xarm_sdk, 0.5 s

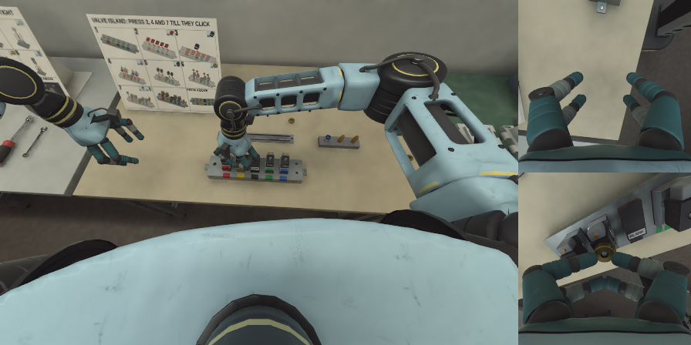R 357 43 93, -13 8 -99, -55 -83 1, 14, tips 19 -15 108, 19 15 108, -19 6 109, -19 -6 109. L 388 322 166, 0 -22 -98, -100 2 0, 58, tips 19 37 131, 19 -37 131, -19 -36 131, -19 37 131. Base. Camera 111 -4 572, 39 -4 -92, -9 -100 0
right.set_servo_cartesian([357.0, 43.4, 93.0, 179.7, 9.0, -33.7])
right.set_gripper_position(107)
right.move_thumb(18.6, -15.1, 108.5)
right.move_index(18.6, 15.1, 108.4)
right.move_middle(-18.6, 5.8, 108.6)
right.move_ring(-18.6, -6.1, 108.5)
left.set_servo_cartesian([387.8, 321.6, 165.6, -179.8, -12.5, -91.3])
left.set_gripper_position(439)
left.move_thumb(18.6, 37.1, 131.2)
left.move_index(18.6, -36.8, 131.3)
left.move_middle(-18.6, -36.3, 130.8)
left.move_ring(-18.6, 36.8, 131.0)
base.move(0.0, 0.0, 0.0)

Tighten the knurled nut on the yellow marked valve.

right.set_servo_cartesian([379.9, 52.1, 90.2, 179.7, 9.0, -100.0])
right.set_gripper_position(0)
right.move_thumb(18.6, -12.1, 107.4)
right.move_index(18.6, 10.1, 106.2)
right.move_middle(-18.6, 1.6, 106.0)
right.move_ring(-18.6, -1.9, 105.9)
left.set_servo_cartesian([387.8, 321.7, 165.4, -179.8, -12.5, -91.3])
left.set_gripper_position(442)
left.move_thumb(18.6, 36.7, 131.1)
left.move_index(18.6, -36.6, 131.3)
left.move_middle(-18.6, -36.2, 130.7)
left.move_ring(-18.6, 37.1, 131.1)
base.move(0.2, 0.0, 0.0)
